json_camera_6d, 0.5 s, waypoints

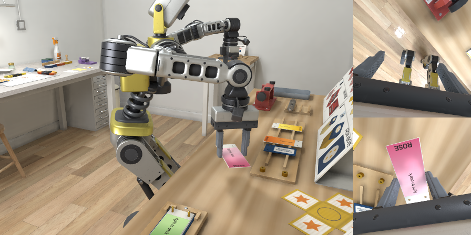R 146 90 819, 0 94 33, -99 4 -12, 55. L 245 -217 1448, -1 95 33, 16 32 -93, 110. Base. Camera 435, 1 -94 -33
{"right": {"position": [0.146, 0.090, 0.819], "rotation": [0.125, 0.330, -0.936, -0.992, 0.042, -0.118], "gripper": 0.055}, "left": {"position": [0.245, -0.217, 1.448], "rotation": [0.987, -0.046, 0.154, 0.161, 0.323, -0.933], "gripper": 0.110}, "base": [0.000, 0.000, 0.000]}

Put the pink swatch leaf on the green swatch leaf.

{"right": {"position": [0.032, 0.144, 0.666], "rotation": [-0.254, 0.311, -0.916, -0.967, -0.091, 0.238], "gripper": 0.049}, "left": {"position": [0.245, -0.217, 1.448], "rotation": [0.987, -0.047, 0.154, 0.161, 0.324, -0.932], "gripper": 0.110}, "base": [0.000, 0.000, 0.000]}
